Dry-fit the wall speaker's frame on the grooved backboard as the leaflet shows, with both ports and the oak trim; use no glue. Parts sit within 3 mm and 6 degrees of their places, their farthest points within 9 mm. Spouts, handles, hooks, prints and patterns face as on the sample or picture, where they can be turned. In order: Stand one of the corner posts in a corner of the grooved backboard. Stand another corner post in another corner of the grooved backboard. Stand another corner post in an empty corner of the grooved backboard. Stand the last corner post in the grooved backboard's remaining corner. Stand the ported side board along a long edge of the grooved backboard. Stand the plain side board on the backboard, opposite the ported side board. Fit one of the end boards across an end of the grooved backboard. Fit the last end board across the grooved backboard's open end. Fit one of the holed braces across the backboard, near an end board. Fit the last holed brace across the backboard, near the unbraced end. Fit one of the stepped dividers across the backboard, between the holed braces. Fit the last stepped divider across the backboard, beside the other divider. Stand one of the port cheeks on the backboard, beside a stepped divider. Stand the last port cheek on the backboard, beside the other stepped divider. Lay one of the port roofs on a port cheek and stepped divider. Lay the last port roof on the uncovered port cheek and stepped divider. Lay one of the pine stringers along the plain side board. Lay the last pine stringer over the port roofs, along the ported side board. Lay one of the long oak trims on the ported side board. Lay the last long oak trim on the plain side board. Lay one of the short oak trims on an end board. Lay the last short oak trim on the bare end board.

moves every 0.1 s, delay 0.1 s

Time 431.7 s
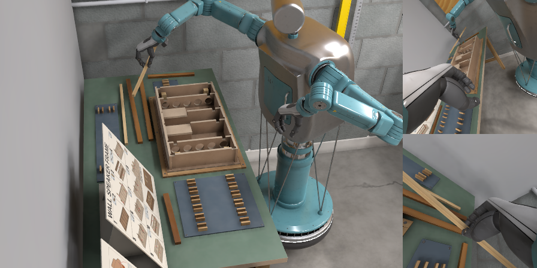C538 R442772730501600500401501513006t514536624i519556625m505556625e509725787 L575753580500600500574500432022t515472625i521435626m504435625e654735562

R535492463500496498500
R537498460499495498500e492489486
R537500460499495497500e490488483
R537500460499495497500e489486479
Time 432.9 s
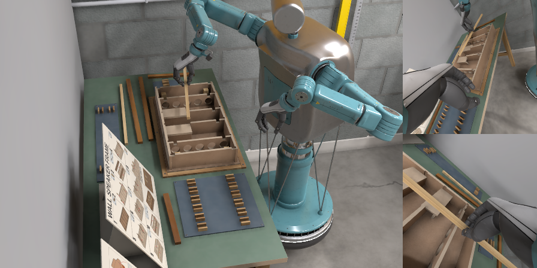C538 R490768680510600499401510492006t514536624i519556625m505557625e497709754 L558755588506600499590494457022t515472625i521435626m504435625e642726558

R537499460499495498500 L462507519499480497500
R537500460499496498500 L462507519499480497500
R537500461500495498500 L462507519499480497500e454473502
R536500462500495497500 L461506519499480497500e452472506
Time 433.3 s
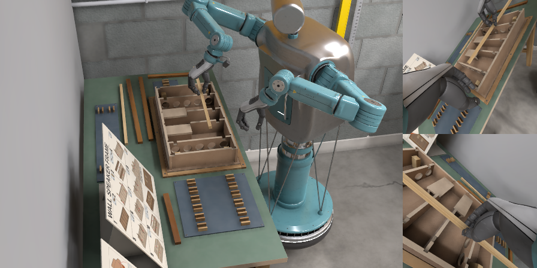C538 R505768663512599500402512485006t514536624i519556625m505557625e496706734 L543758596512599500598488484022t515472625i521435626m504435625e624716557

R534502465499496498500 L461506518499480497500e450474510
R523508476499497498500 L462506518499481497500e449478514
R511514488 L465507517499482497500e452483516
R503512497 L475512512499487498500e466491512
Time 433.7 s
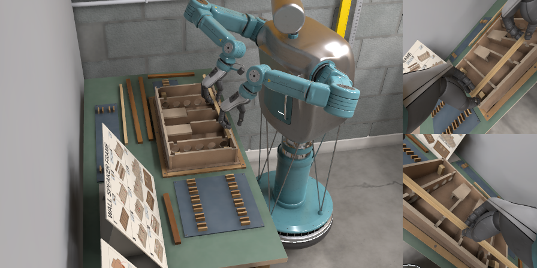C538 R515770653515599500403515481006t514536624i519556625m505557625e498705722 L529760602516599502598484508022t515472625i521435626m504435625e608708561

L487516506499493499500
L496512501
hold
R499500500 L500501501
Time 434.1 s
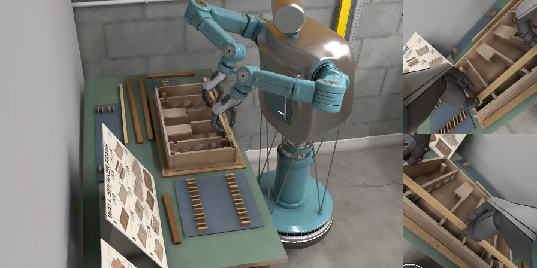C538 R516772652515599500403515481006t514536624i519556625m505557625e498707720 L524765605518598503597482517022t515472625i521435626m504435625e598706564

hold
hold
hold
R499502500500501500500 L500505499
R499504500500502501500 L500510499
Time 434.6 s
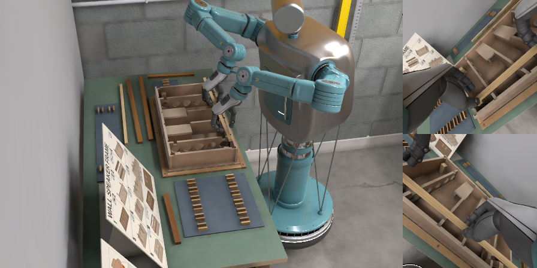C538 R516772652515599500403515481006t514536624i519556625m505557625e498707720 L524766605517598503597482517022t515472625i521435626m504435625e598707564

R499505499 L500515500
R500504499 L500516500
R500502500500501500500 L500516500
L500513500
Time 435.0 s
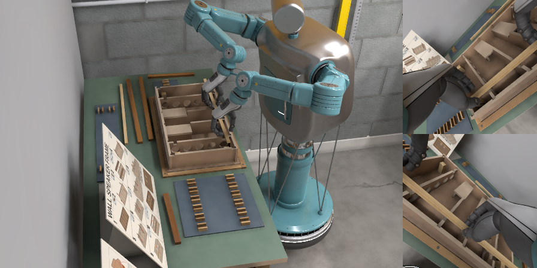C538 R515774652514599500403514482006t514536624i519556625m505557625e498708719 L524771605518598503597482517022t515472625i521435626m504435625e597709563

L500507500
hold
hold
Lt500496500i500503500m500502500
Lt500494500i500506500m500505500
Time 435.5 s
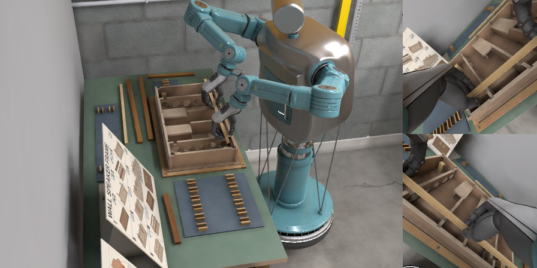C538 R515774652514599500402514483006t514536624i519556625m505557625e498708719 L524774605518598503597482517022t515472625i521435626m504435625e597710563

Lt500494500i500506500
Lt500494500i500506500m500505500
Lt500495500i500506500m500505500
Lt500499499i500501499m500505500
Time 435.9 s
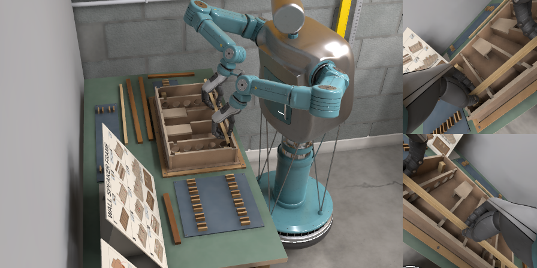C538 R515774652514599500402514483006t514536624i519556625m505557625e498708719 L524774605517598503597482517010t515466625i521441626m504440625e597710563

Lt500492497i500506498m500502499
Lt502478492i499514495m500505497
Lt504466485i499521491m500509495
Lt505464482i498524488m500511494
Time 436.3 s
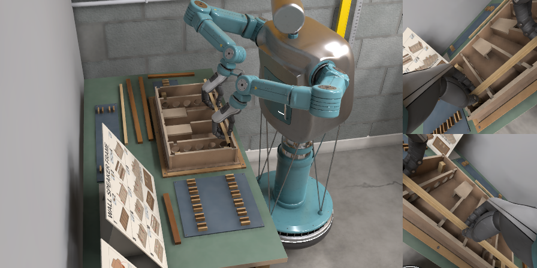C538 R515774652514599500402514483006t514536624i519556625m505557625e498708719 L524774605517598503597482517007t515464624i521443626m504442625e597710563

hold
hold
Rt505533484i500477488m500487493 Lt504465482
hold
